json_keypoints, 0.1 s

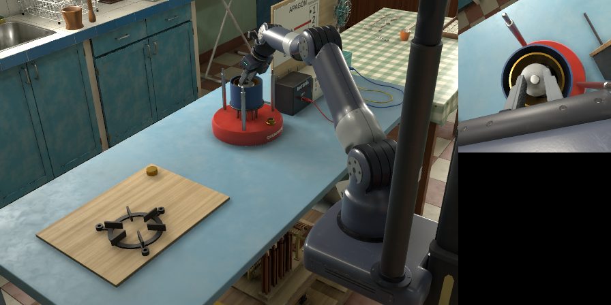R 708 -377 208, 53 -10 -84, -18 -98 0, 30. Base. Camera -332 1063 970, 53 -67 -51, -80 -60 -4
{"arm": {"points": [644.4, -365.3, 309.6, 712.2, -352.9, 208.3, 703.1, -401.6, 208.4]}, "base": [0.0, 0.0, 0.000]}

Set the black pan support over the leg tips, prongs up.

{"arm": {"points": [644.3, -365.0, 309.4, 713.2, -347.6, 208.2, 702.1, -406.2, 208.1]}, "base": [0.1, -0.1, 0.000]}
